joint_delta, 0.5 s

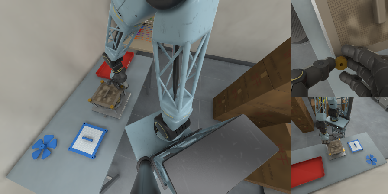R joints -9 10 10 133 -3 34 -6, 489 145 177, 4 2 -100, 89 45 5, 20, tips 0 -19 174, 30 11 175, 0 24 179, -30 12 175. Torso joints 491. Camera 0 175 805, 44 -21 -87, -43 -90 0

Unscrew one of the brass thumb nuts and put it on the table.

R543492479440516567440486t500504500i500503501m500488497r500503501
